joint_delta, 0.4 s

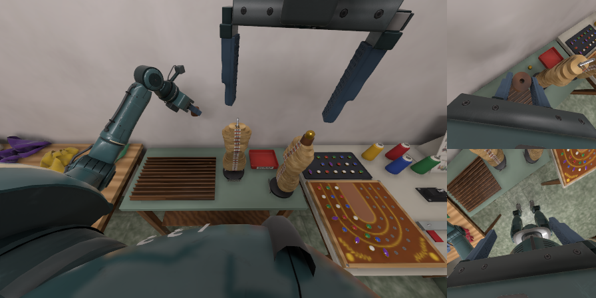R joints 134 13 -85 97 -45 98 -91, 288 16 1340, 0 0 -100, 0 -100 0, 110. L joints 38 40 -11 98 57 -86 -10, 574 304 1105, 57 -30 -77, -48 -88 -1, 37. Torso joints 503. Base. Head 18 46. Camera 106 25 1432, 66 22 -72, 32 -95 0

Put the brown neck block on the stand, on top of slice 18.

L628419420486547424477496
